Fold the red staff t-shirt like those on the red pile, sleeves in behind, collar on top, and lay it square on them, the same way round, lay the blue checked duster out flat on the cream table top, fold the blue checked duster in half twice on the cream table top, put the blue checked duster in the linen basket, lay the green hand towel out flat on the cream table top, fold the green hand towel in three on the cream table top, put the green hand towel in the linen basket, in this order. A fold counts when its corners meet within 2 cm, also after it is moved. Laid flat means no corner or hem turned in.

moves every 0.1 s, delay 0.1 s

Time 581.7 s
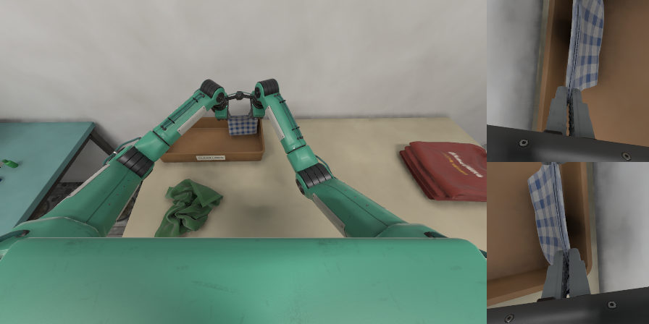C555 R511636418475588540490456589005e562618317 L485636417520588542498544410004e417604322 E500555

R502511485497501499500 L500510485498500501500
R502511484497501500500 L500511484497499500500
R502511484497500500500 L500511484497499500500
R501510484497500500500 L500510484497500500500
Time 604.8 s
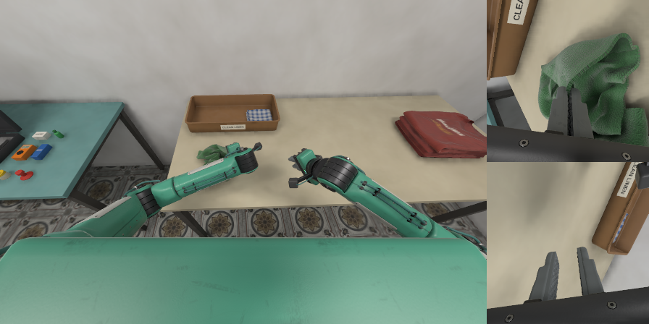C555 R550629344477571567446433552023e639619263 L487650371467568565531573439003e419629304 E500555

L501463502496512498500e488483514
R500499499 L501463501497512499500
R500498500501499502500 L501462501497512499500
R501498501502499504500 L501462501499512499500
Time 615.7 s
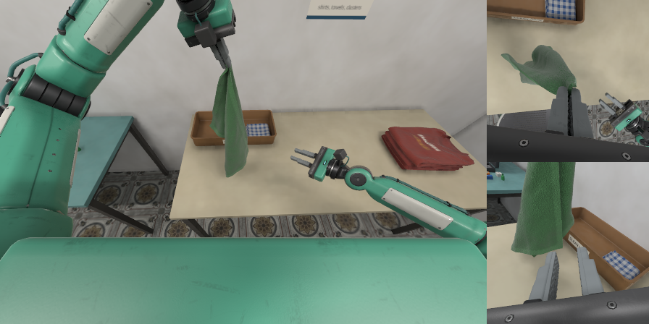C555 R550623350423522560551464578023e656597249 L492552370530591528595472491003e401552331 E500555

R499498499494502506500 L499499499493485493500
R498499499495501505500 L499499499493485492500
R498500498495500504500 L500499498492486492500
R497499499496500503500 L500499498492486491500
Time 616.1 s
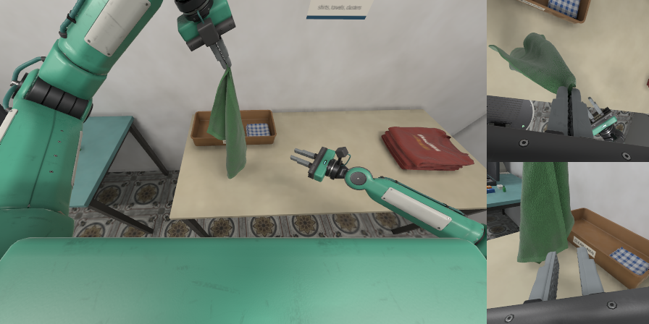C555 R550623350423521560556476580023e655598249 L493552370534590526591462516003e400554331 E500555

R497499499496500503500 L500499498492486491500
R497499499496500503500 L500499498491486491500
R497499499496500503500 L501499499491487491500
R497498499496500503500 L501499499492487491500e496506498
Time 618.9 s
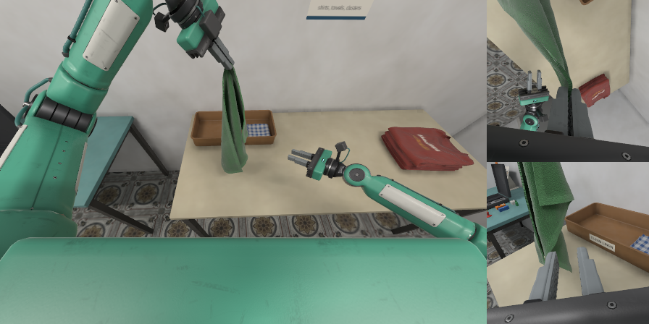C555 R548624350420521556557500582023e654601250 L495553369554582519544453577003e397563329 E500555

hold
hold
hold
hold
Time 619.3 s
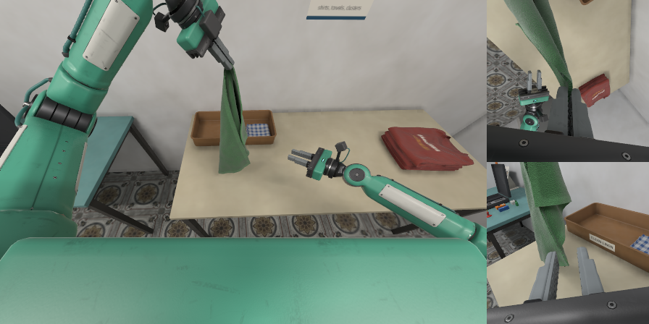C555 R548624350420521556557500582023e654601250 L495553369554582519544453577003e397563329 E500555

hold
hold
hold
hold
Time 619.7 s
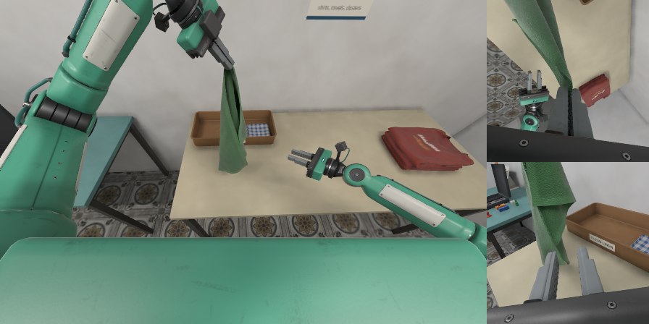C555 R548624350420521556557500582023e654601250 L495553369554582519544453577003e397563329 E500555

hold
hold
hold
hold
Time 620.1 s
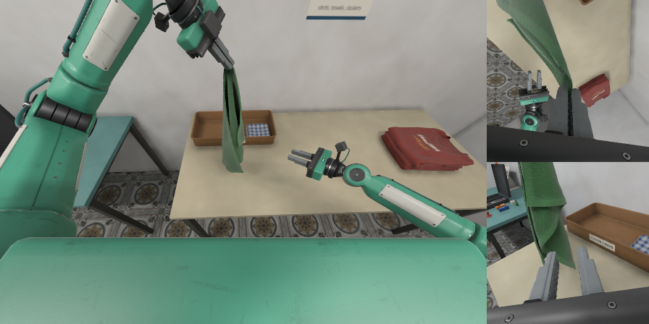C555 R548624350420521556557500582023e654601250 L495553369554582519544453577003e397563329 E500555

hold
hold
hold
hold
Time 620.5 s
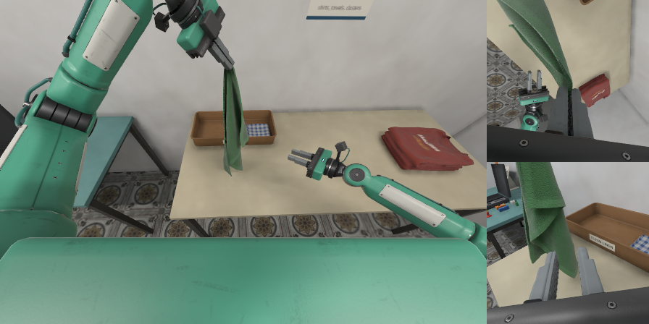C555 R548624350420521556557500582023e654601250 L495553369554582519544453577003e397563329 E500555

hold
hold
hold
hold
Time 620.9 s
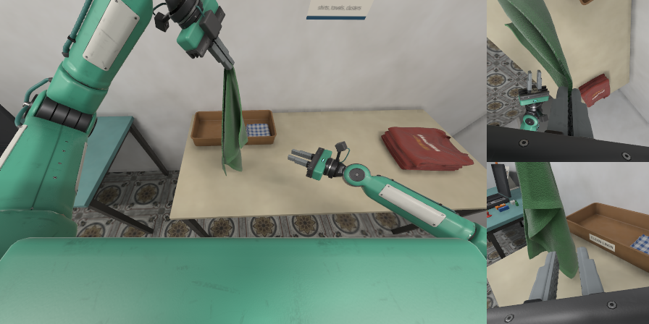C555 R548624350420521556557500582023e654601250 L495553369554582519544453577003e397563329 E500555

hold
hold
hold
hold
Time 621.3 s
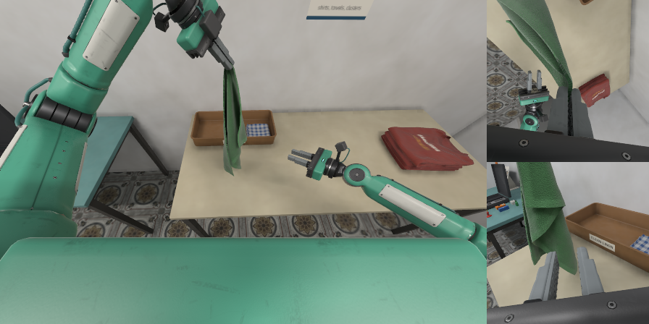C555 R548624350420521556557500582023e654601250 L495553369554582519544453577003e397563329 E500555

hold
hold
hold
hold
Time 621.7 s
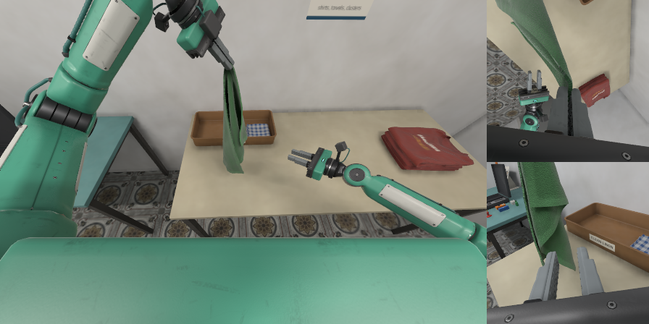C555 R548624350420521556557500582023e654601250 L495553369554582519544453577003e397563329 E500555

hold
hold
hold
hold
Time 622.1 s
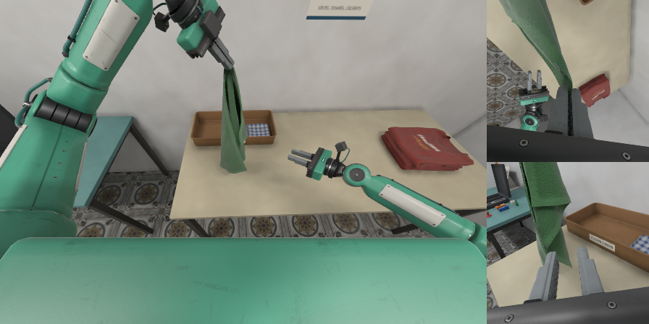C555 R548624350420521556557500582023e654601250 L495553369554582519544453577003e397563329 E500555

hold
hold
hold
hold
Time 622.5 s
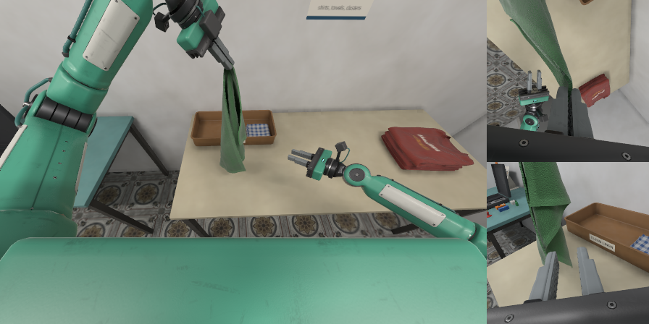C555 R548624350420521556557500582023e654601250 L495553369554582519544453577003e397563329 E500555

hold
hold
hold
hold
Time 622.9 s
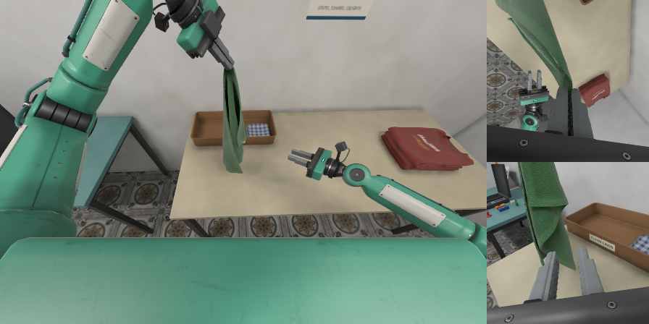C555 R548624350420521556557500582023e654601250 L495553369554582519544453577003e397563329 E500555

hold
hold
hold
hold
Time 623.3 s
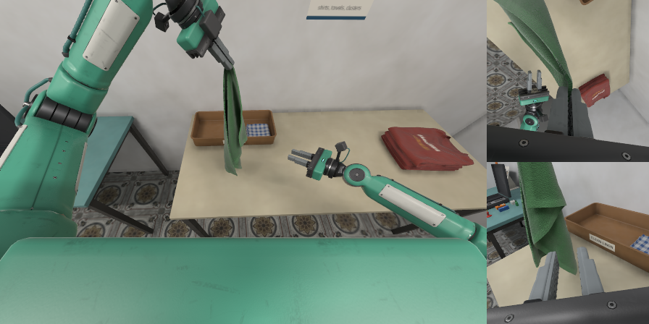C555 R548624350420521556557500582023e654601250 L495553369554582519544453577003e397563329 E500555

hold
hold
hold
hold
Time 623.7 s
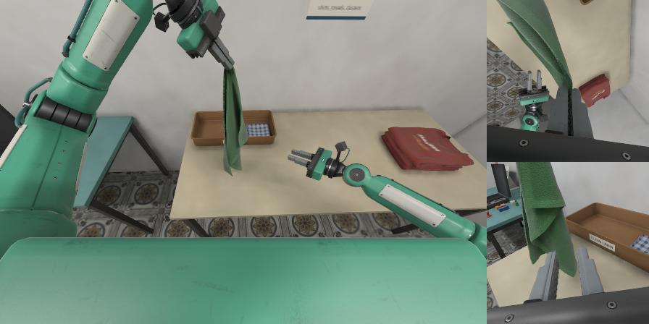C555 R548624350420521556557500582023e654601250 L495553369554582519544453577003e397563329 E500555

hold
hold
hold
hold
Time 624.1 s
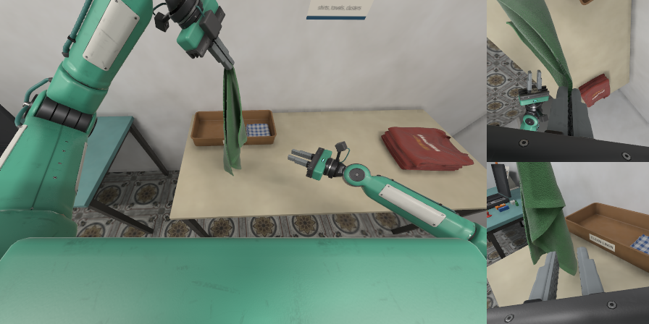C555 R548624350420521556557500582023e654601250 L495553369554582519544453577003e397563329 E500555

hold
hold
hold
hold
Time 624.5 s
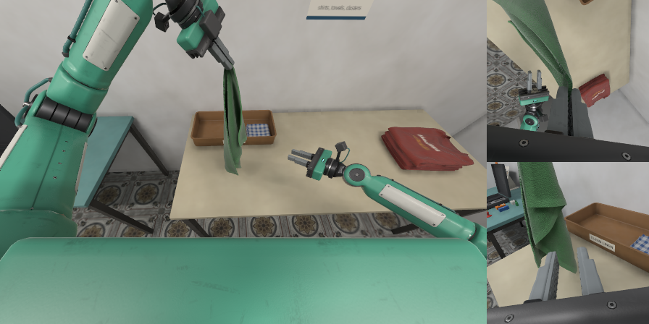C555 R548624350420521556557500582023e654601250 L495553369554582519544453577003e397563329 E500555

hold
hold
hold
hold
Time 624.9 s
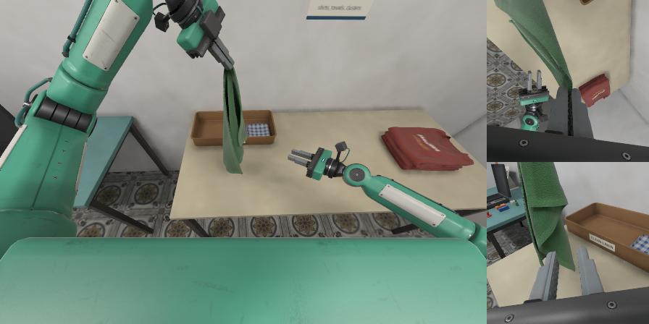C555 R548624350420521556557500582023e654601250 L495553369554582519544453577003e397563329 E500555

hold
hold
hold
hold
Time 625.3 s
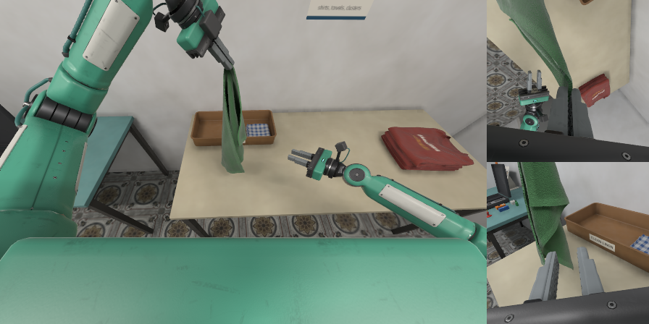C555 R548624350420521556557500582023e654601250 L495553369554582519544453577003e397563329 E500555

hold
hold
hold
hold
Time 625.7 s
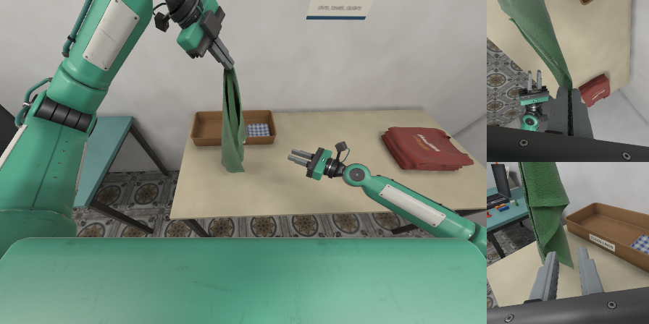C555 R548624350420521556557500582023e654601250 L495553369554582519544453577003e397563329 E500555

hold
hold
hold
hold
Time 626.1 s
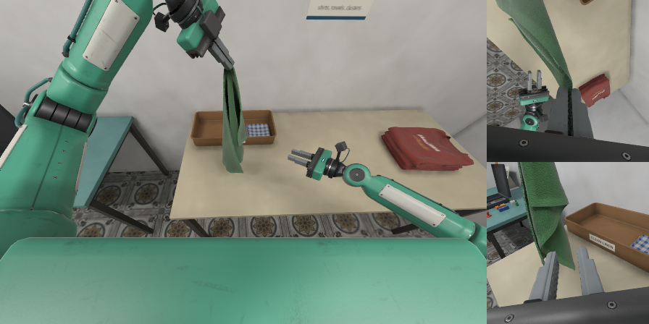C555 R548624350420521556557500582023e654601250 L495553369554582519544453577003e397563329 E500555

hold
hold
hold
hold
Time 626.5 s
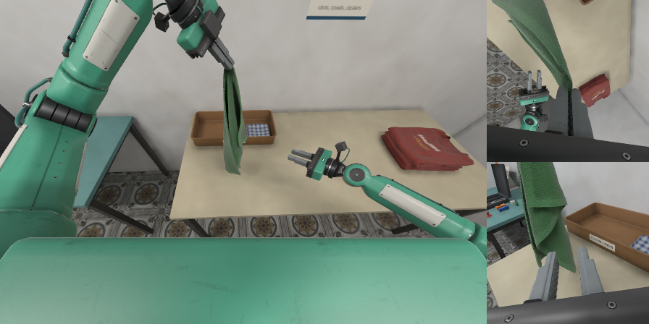C555 R548624350420521556557500582023e654601250 L495553369554582519544453577003e397563329 E500555

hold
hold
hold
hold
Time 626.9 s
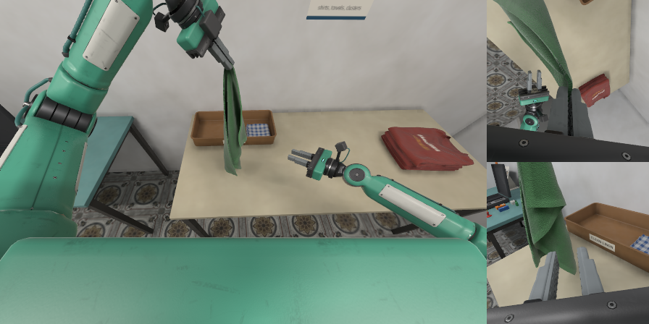C555 R548624350420521556557500582023e654601250 L495553369554582519544453577003e397563329 E500555

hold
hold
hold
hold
Re504492507
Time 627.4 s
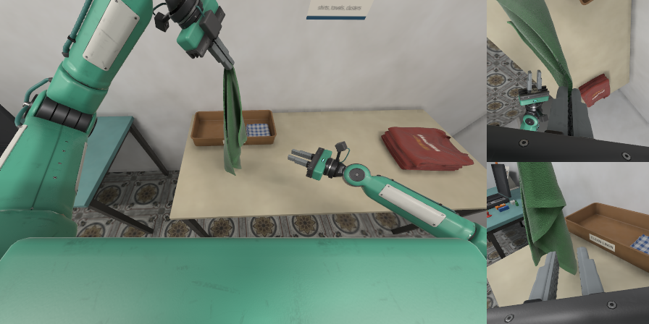C555 R548624350420521556557500582023e654601250 L495553369554582519544453577003e397563329 E500555

Re507484511
Re507483511
Re505487509
Re503490508
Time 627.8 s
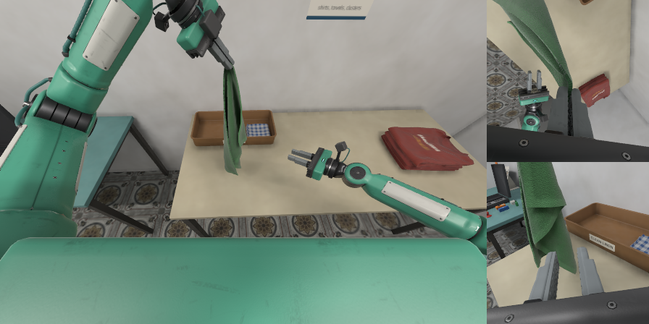C555 R547624350420521556557500582023e656596253 L495553370554582519544453577003e397563329 E500555

R500499498500500500506e503491507
R496498498500502500500e503489511
R490497498500506500500e502486518
R484495498500510500500e501482526
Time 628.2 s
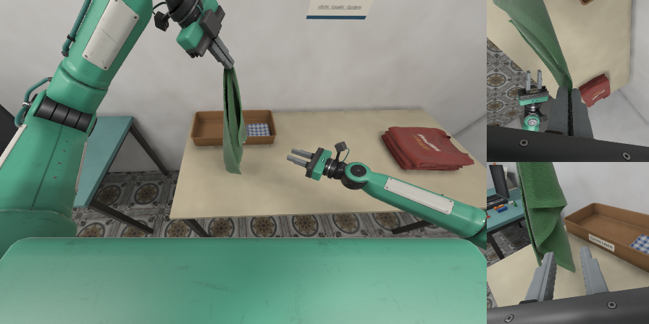C555 R546623349421521558559500581029e657591256 L495552369554582519544453577003e397563329 E500555

R481496496499512500500e498485530
R479495495499513500500e493494531
R477496495499515499500
R476496495499516499500
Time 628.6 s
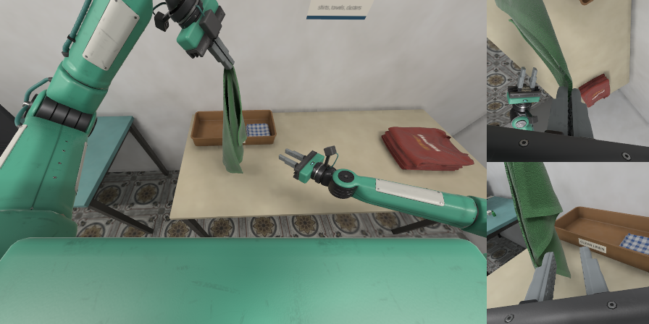C555 R540622349431521569571501570029e657585268 L495553369554582519544453577003e397563329 E500555

R476496494499516499500
R476496495499515499500
R475496496500516499500
R473496496500516499500e457544528
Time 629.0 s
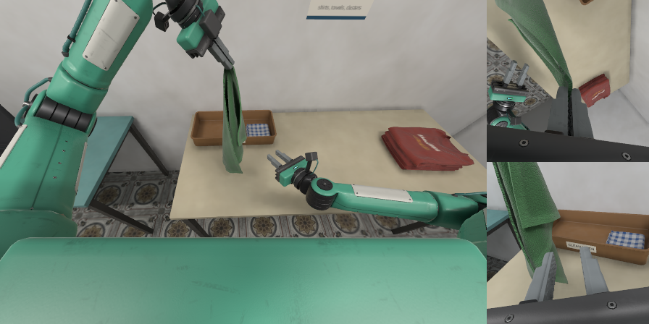C555 R528620347451524584587500550029e648596280 L495553369554582519544453577003e397563329 E500555

R471496497499516500500e449548525
R470496499499516500500
R470497499500516500500
R469497499500516500500
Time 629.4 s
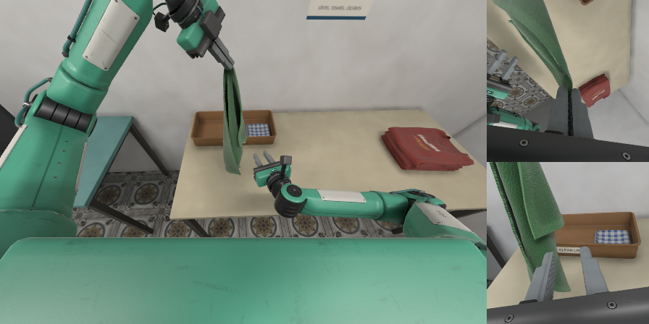C555 R516619346472525593596500528029e627615291 L495553369554582519544453577003e397563329 E500555

R470498500500516500500
R472498502500516500500e434532505
R477499506500515500500e440531494
R482501508500513500500e450524490
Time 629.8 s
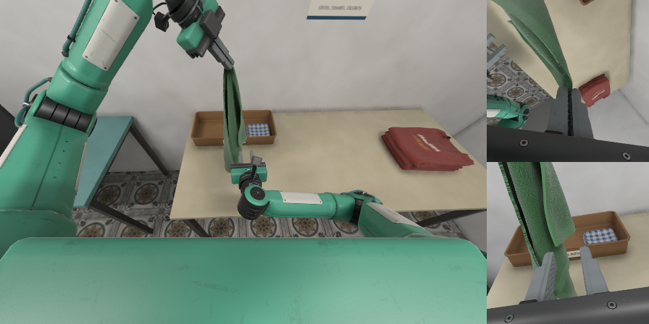C555 R504618347495526597600500505029e599630297 L495553369554582519544453577003e397563329 E500555

R489501509500510500500e465515492
R494502507500507500500e478508494
Re491503498 L502499499500499500500
hold
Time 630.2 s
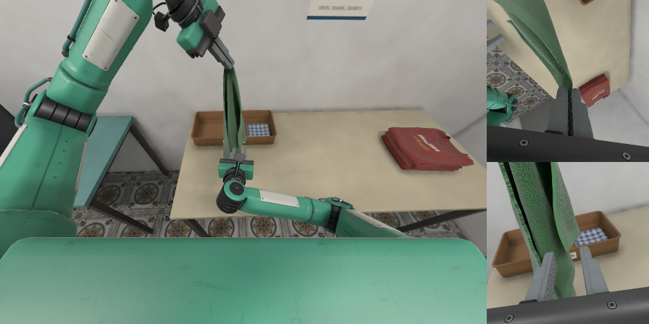C555 R499620351508526596600500491029e582638294 L495553369554582519544453577003e398563329 E500555

hold
R501499499
hold
hold
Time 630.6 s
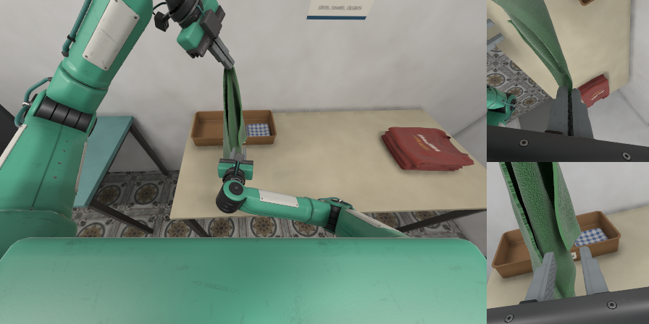C555 R499619351508526596600500491029e581638293 L495552369554582519543453577003e397563329 E500555

R502499499
hold
hold
R501499499
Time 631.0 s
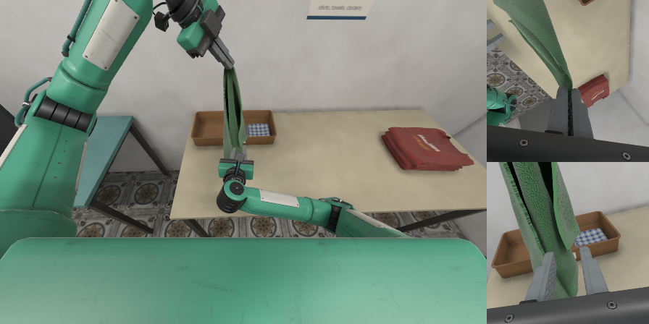C555 R499619351508526596600500491029e582638293 L495552369554582519543453577003e398563329 E500555

hold
hold
hold
hold
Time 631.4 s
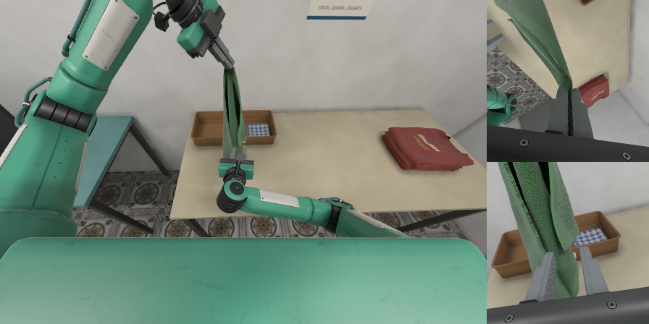C555 R499619351508526596600500491029e582638293 L495552369554582519543453577003e398563329 E500555

hold
hold
hold
hold
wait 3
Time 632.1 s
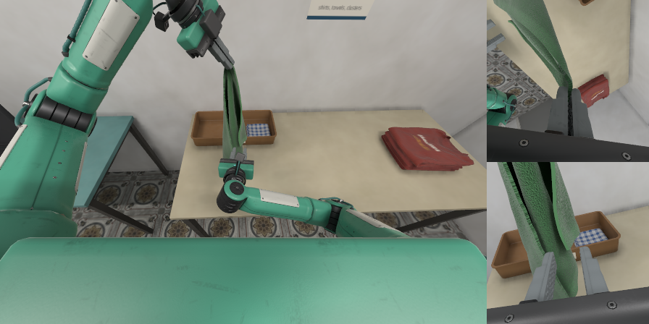C555 R499619351508526596600500491029e582638293 L495552369554582519543453577003e397563329 E500555

hold
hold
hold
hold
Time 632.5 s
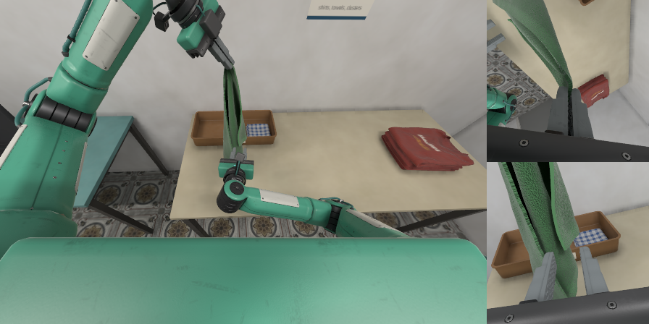C555 R499619351508526596600500491029e582638293 L495552369554582519543453577003e397563329 E500555

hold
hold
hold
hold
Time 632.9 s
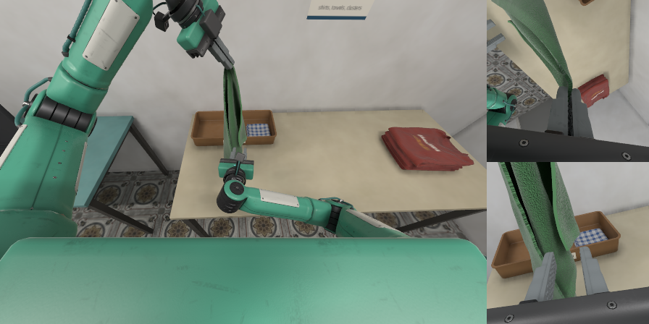C555 R499619351508526596600500491029e582638293 L495552369554582519543453577003e397563329 E500555

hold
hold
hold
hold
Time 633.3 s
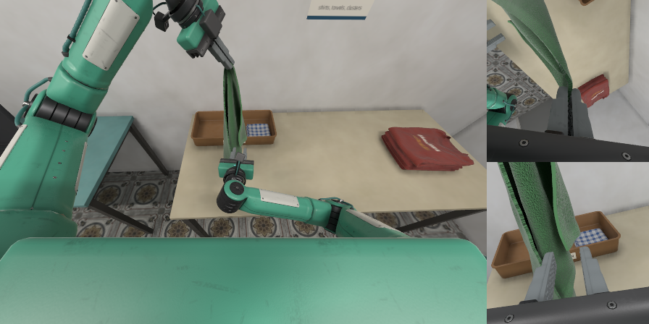C555 R499619351508526596600500491029e582638293 L495552369554582519543453577003e397563329 E500555

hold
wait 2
R501500502e499502497
R501501505e498505493
R500502508e497505493
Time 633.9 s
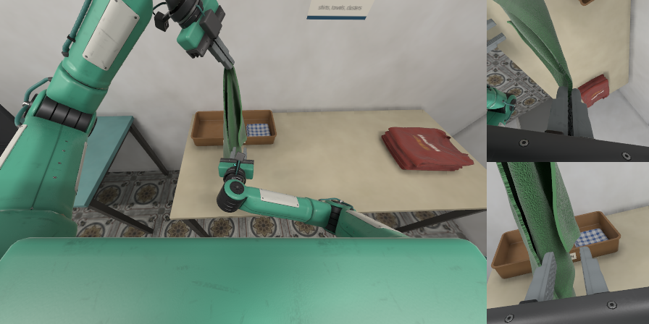C555 R499620352508526596600500491029e582638293 L495552369554582519543453577003e397563329 E500555

R500503510e498503495
R501504511e500501498
R501503511
R502502511
